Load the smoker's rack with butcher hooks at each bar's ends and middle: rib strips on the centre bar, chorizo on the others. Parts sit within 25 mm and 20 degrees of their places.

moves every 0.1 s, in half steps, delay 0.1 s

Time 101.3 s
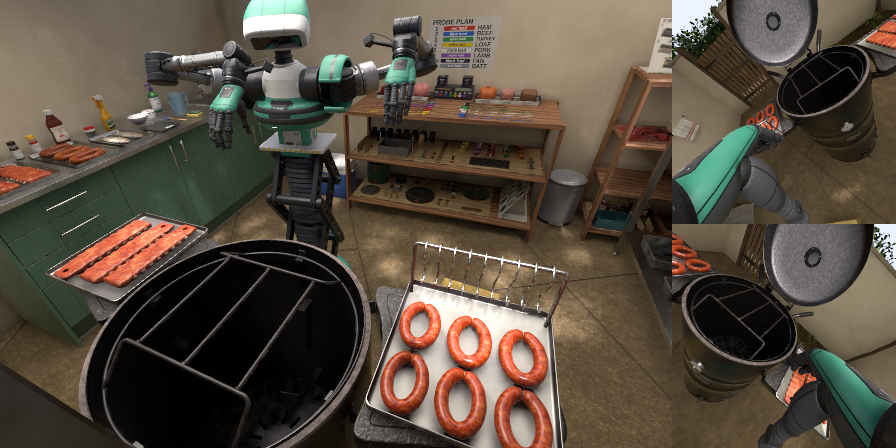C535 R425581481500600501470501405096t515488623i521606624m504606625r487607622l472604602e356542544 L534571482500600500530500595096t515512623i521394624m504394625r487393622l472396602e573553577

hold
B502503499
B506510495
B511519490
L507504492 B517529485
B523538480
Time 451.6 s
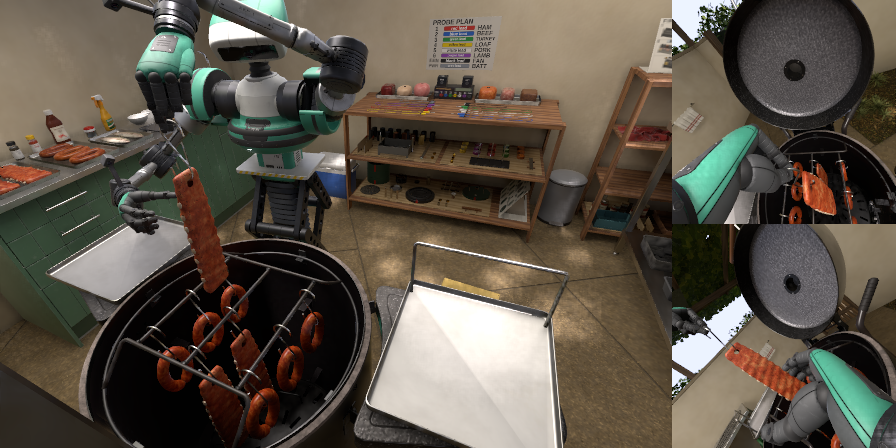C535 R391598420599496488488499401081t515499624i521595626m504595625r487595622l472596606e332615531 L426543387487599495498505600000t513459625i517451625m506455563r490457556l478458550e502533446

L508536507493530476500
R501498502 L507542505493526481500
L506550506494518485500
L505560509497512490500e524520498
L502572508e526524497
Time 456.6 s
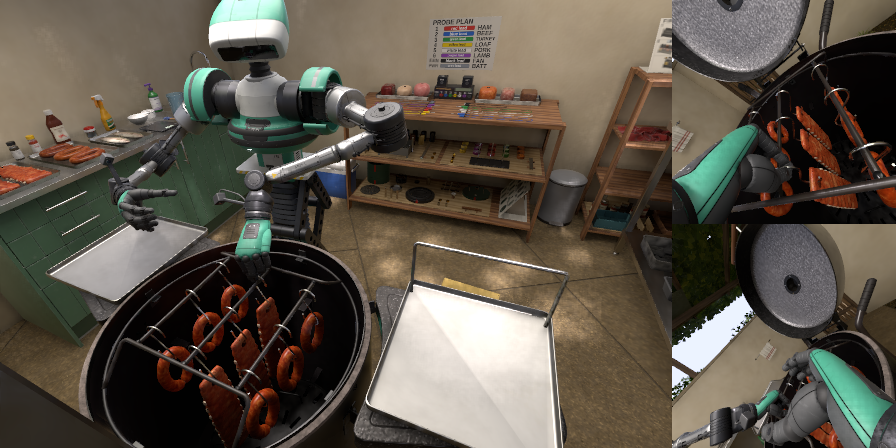C535 R389598422599495489489499401081t515499624i521595626m504595625r487595622l472596606e331615534 L443637395506599490516509598000t513456624i519449626m506455563r490457556l478458550e525568446

Lt502503501i499498500m500501505r500504503l500501502
Lt502503500i499497500m500501505r500503503l500501502
Lt502503500i499495500r500502503l500501502
Lt502503499i499494500m500500502l500500502
Lt503505500i499491500m500500502r500500502l500500503
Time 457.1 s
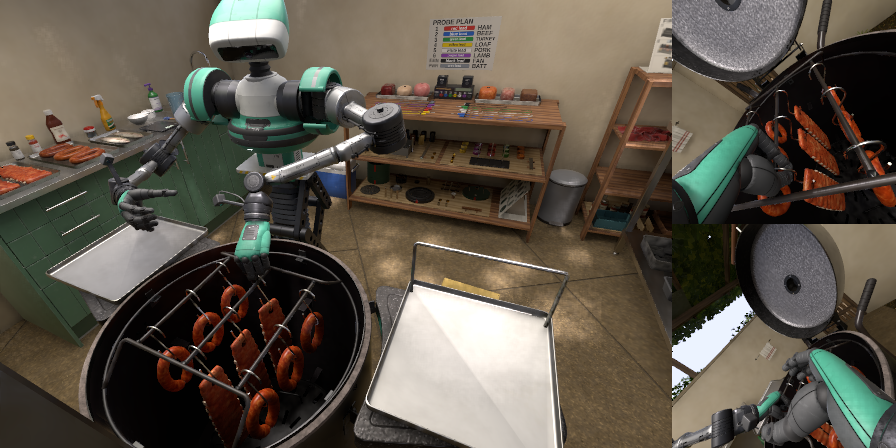C535 R389598422599495489489499401081t515499624i521595626m504595625r487595622l472596606e331615534 L442638396505599490516509598000t513462624i517449626m506456569r490460560l478460554e524569445

Lt502510500i498489500m500500504r500500502l500500503
Li498490499r500500502
Lt501505500m500501503r500500502
Lm500500502r500500502l500500502
Lt500502500r500500502
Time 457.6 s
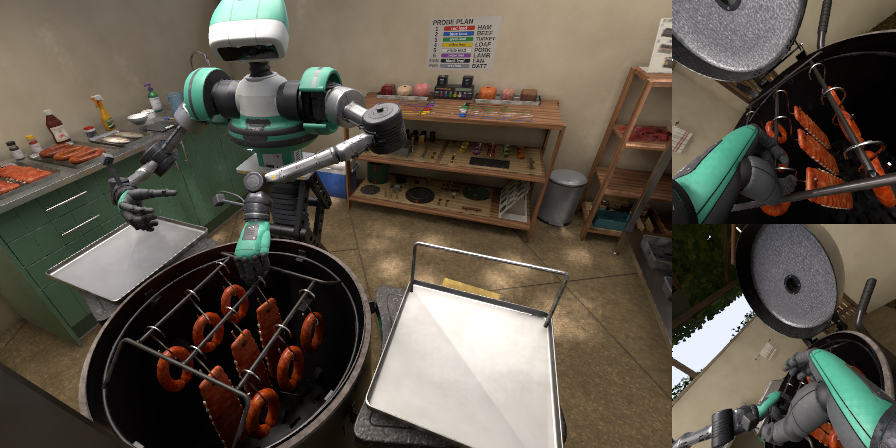C535 R389598422599495489489499401081t515499624i521595626m504595625r487595622l472596606e331615534 L442638396506599490516509598008t515469624i515437625m506456573r490460562l478460557e524569445

L501500502m500500501r500500502
Lr500500503l501501502
Lt500503501
Lt500504501
hold
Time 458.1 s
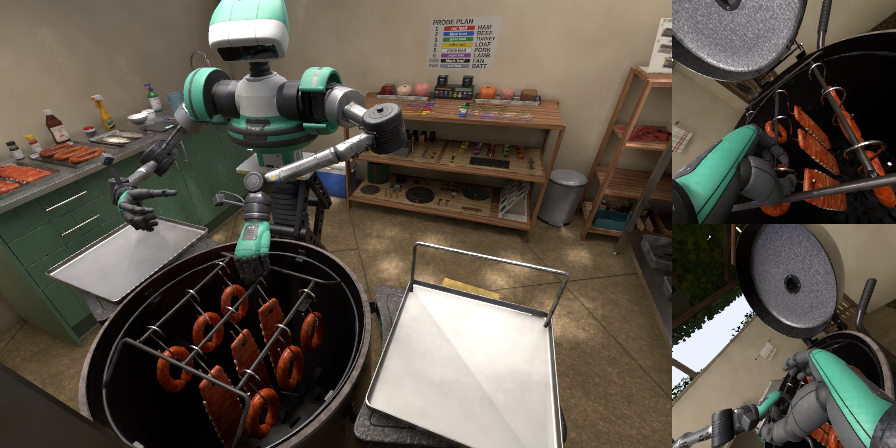C535 R389598422599495489489499401081t515499624i521595626m504595625r487595622l472596606e331615534 L442638396506599490516509598008t515469624i515436625m506456574r490460566l479461560e524569445

Lt500504501
hold
Lt500505501
Lt499505500
hold
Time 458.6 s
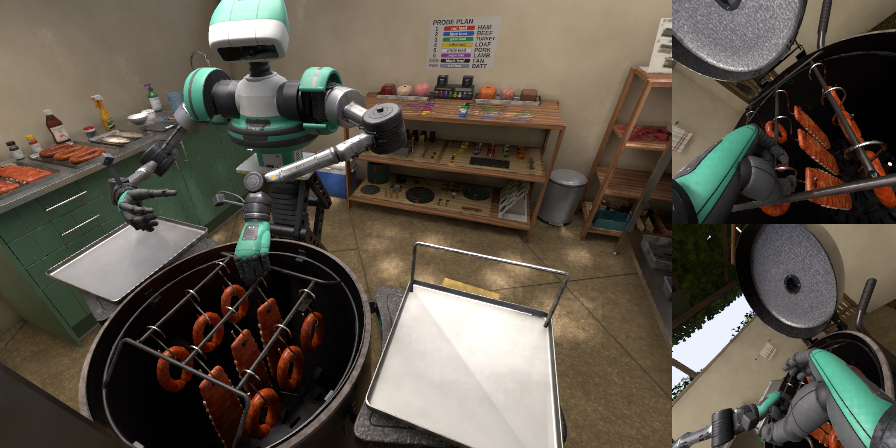C535 R389598422599495489489499401081t515499624i521595626m504595625r487595622l472596606e331615534 L442638396506599490516509598009t515470625i515436625m506456574r490460566l479461560e524569445

hold
hold
Lt499505501
hold
hold
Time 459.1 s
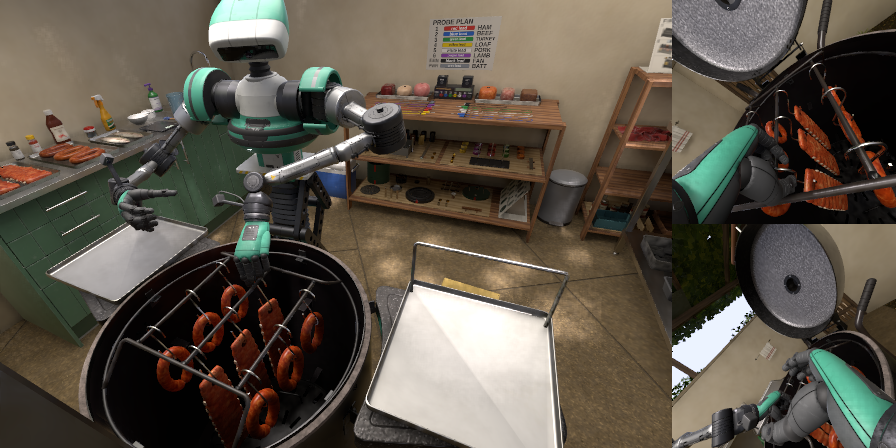C535 R389598422599495489489499401081t515499624i521595626m504595625r487595622l472596606e331615534 L442638396506599490516509598009t515470624i515436625m506456574r490460566l479461560e524569445

Lt499505501
L502500503500504500500
L499500503500510500500t499505501
L498500504500520500500
L496500505498532501500t499505500
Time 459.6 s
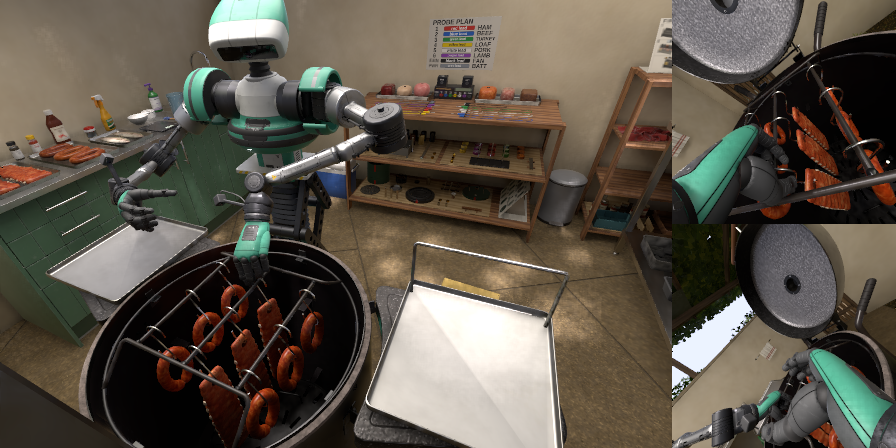C535 R389598422599495489489499401081t515499624i521595626m504595625r487595622l472596606e331615534 L442638396505599490521508597010t515471625i515436625m506456574r490460566l479461560e525569446

L497500506498536501500
L500500504498526501500t498505500
L501500502500514500500
L501502502500506500500t497506501
L500502500
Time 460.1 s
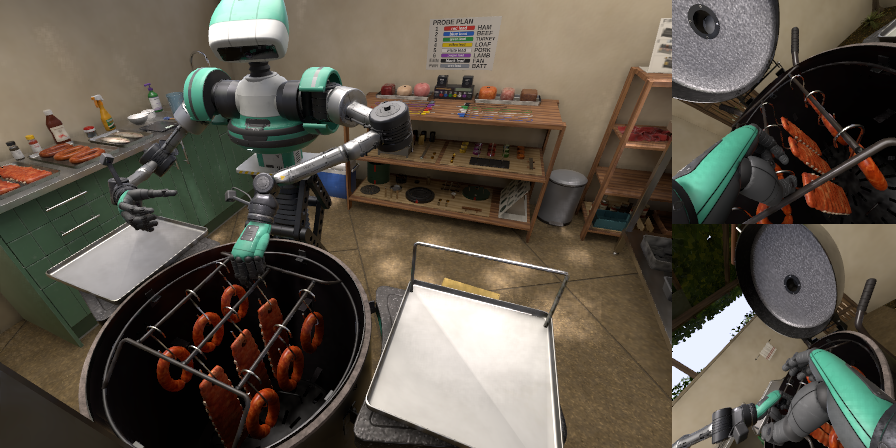C535 R389598422599495489489499401081t515499624i521595626m504595625r487595622l472596606e331615534 L440638396503599489541508591010t515471624i515436625m506456574r490460566l479461560e529568448

R501500502 L501500497
L501500497
L500500496
Lt499502500
L498500497t500501500
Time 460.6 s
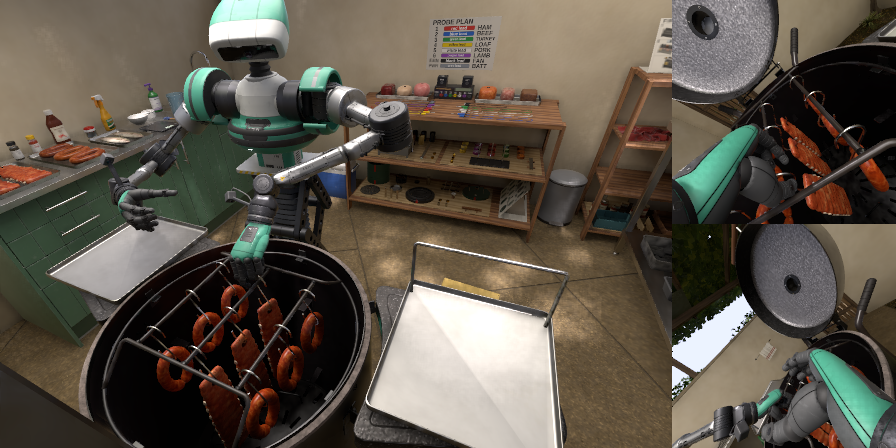C535 R389598422599495489489499401081t515499624i521595626m504595625r487595622l472596606e331615534 L440638395503599489541508591013t514475625i515436625m506456574r490460566l479461560e528569448

Lt501498500
L499498498t501496500
hold
hold
hold
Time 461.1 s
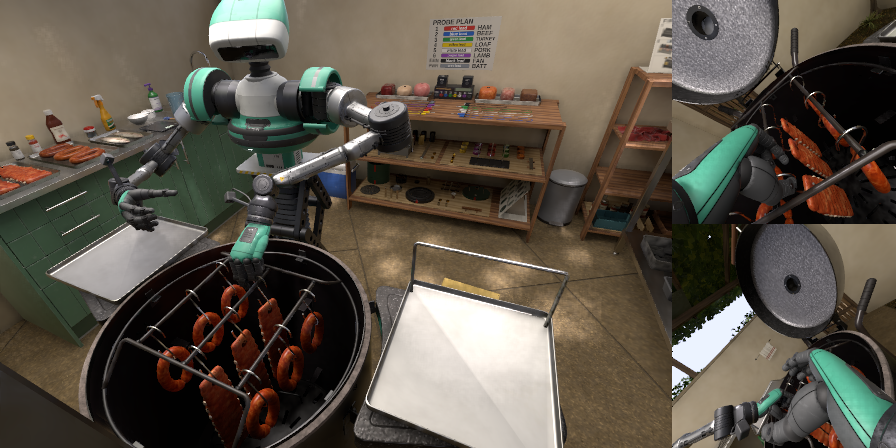C535 R389598422599495489489499401081t515499624i521595626m504595625r487595622l472596606e331615534 L440638395503599489541509591010t514472625i515436625m506456574r490460566l479461560e528569448

L500500500
hold
hold
hold
hold
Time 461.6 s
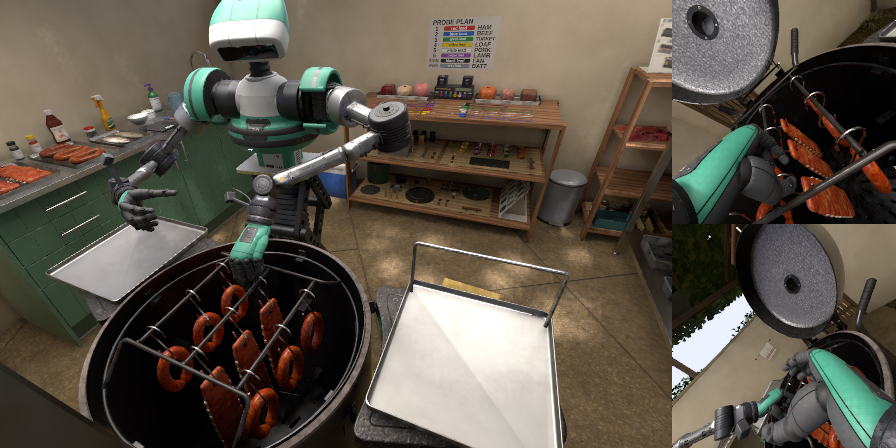C535 R389598422599495489489499401081t515499624i521595626m504595625r487595622l472596606e331615534 L440638395503599489541509591010t514471625i515436625m506456574r490460566l479461560e528569448

hold
L500500500
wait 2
L501488506
L504470511
L504444511e511474507
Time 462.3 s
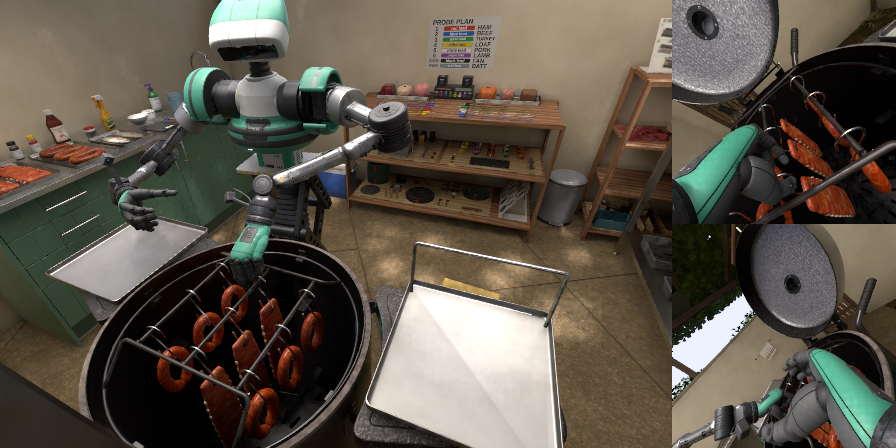C535 R389598422599495489489499401081t515499624i521595626m504595625r487595622l472596606e331615534 L440638395503599489541509591010t514471625i515436625m506456574r490460566l479461560e528568448

L507426512
L522420515
L543424519
L563428526
L574432529
